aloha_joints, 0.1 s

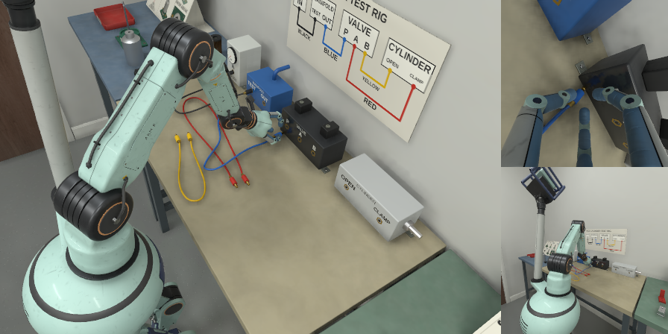R joints -30 39 109 36 -28 37, 573 275 40, 74 15 -65, 49 -79 37, 29, tips 0 -22 146, 20 11 146, -19 11 146. Torso joints 280. Base. Camera 45 -589 924, 31 61 -73, 90 -43 2
[-0.519, 0.680, 1.911, 0.621, -0.495, 0.651, 0.21, 0.000, -0.022, 0.146, 0.020, 0.011, 0.146, -0.019, 0.011, 0.146, 0.280, 0.000, 0.000, 0.000]

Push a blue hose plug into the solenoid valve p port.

[-0.510, 0.702, 1.897, 0.571, -0.501, 0.687, 0.20, 0.000, -0.023, 0.146, 0.020, 0.011, 0.146, -0.020, 0.011, 0.146, 0.280, 0.000, 0.000, 0.000]
